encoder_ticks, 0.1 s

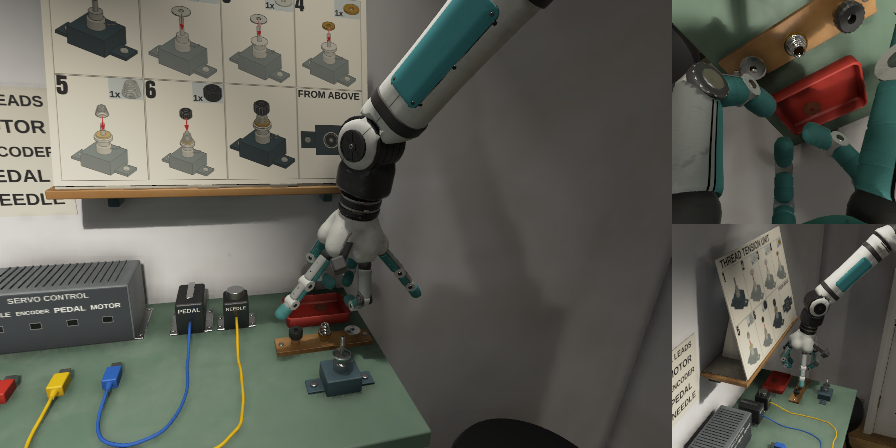R joints -52 45 91 -6 33 25, 459 497 67, 16 12 -98, 83 51 20, 33, tips 0 -24 133, 111 -36 131, 14 20 133, -15 20 133, -112 -37 129. Torso joints 743. Camera -93 435 368, 94 13 -31, 16 -99 5
1452,2565,3082,1984,2420,2334,33,0,-24,133,111,-36,131,14,20,133,-15,20,133,-112,-37,129,743

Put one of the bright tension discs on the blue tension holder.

1457,2599,3039,2039,2535,2352,32,0,-24,133,113,-37,130,14,20,133,-15,20,133,-113,-37,130,743
